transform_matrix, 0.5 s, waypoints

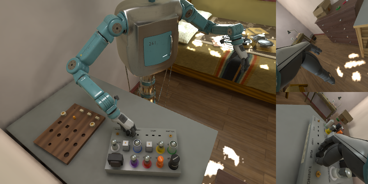R 422 -371 76, 0 -1 -100, 86 52 -1, 28, tips 15 25 124, 24 68 125, 6 69 125. L 396 423 205, 0 0 -100, -100 0 0, 96, tips 15 12 123, 21 -106 124, 4 -106 125. Base. Camera 862 -518 816, -64 32 -70, 47 88 -3
right matrix: -0.517 0.856 -0.004 0.422 0.856 0.517 -0.008 -0.371 -0.005 -0.008 -1.000 0.076; gripper: 0.028; thumb: 0.015 0.025 0.124; index: 0.024 0.068 0.125; middle: 0.006 0.069 0.125
left matrix: 0.000 -1.000 0.000 0.396 -1.000 0.000 0.000 0.423 0.000 0.000 -1.000 0.205; gripper: 0.096; thumb: 0.015 0.012 0.123; index: 0.021 -0.106 0.124; middle: 0.004 -0.106 0.125
base: 0.000 0.000 0.000

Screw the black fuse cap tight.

right matrix: -1.000 -0.012 0.001 0.425 -0.012 1.000 -0.005 -0.373 0.000 -0.005 -1.000 0.077; thumb: 0.015 0.026 0.124
